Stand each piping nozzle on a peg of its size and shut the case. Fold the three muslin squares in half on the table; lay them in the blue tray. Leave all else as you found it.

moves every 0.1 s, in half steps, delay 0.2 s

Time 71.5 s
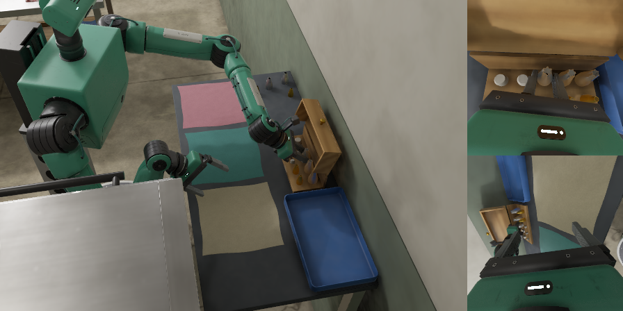C548 R485778476572569513436572474110e402822451 L562803519574567503504500400031e487751605

L496506501
hold
hold
L499502503
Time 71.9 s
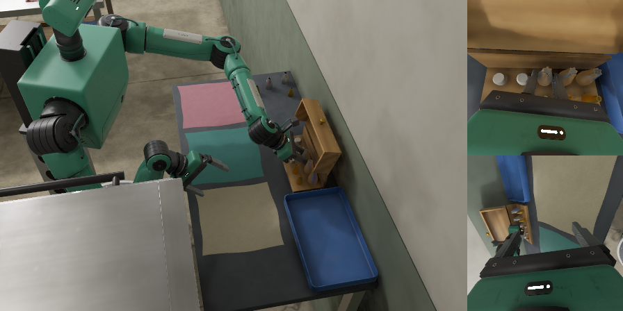C548 R484778476572568513436572474110e402822451 L562804519574567503504500400031e487752605

hold
L496500501
hold
L496500501500500500510
L498500501500500500505
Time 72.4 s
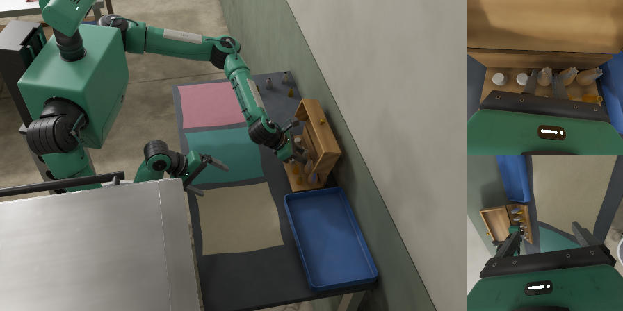C548 R484778476572569513436572474110e402822451 L562804519574567503504500400031e487752605

hold
hold
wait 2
L492494502
L486486502
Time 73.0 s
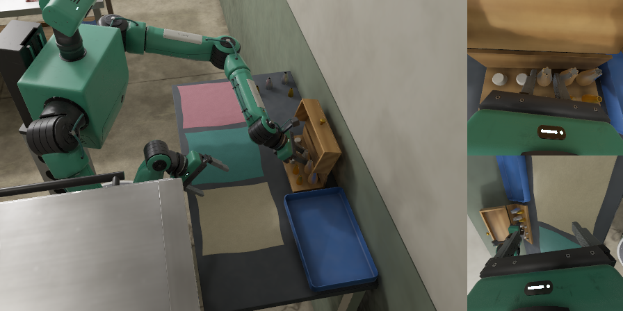C548 R485778476572569513436572474110e402822451 L562804519574567503504500400036e487752605

L479474500
L471464501
L458454505e502480508
L446450515500500500504
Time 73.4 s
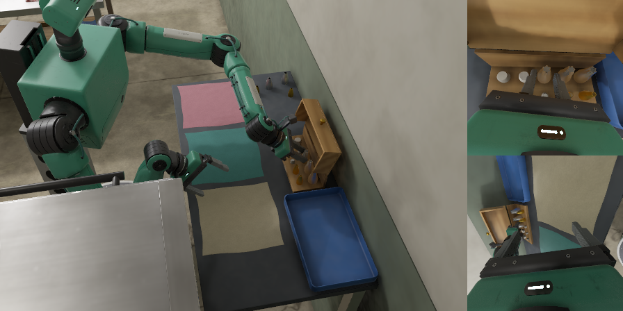C548 R485778476572568513436572474110e402822451 L558798519574567503504500400036e487750607

L433466534
L429484554
L440498576e489506571
L453504589e485502578
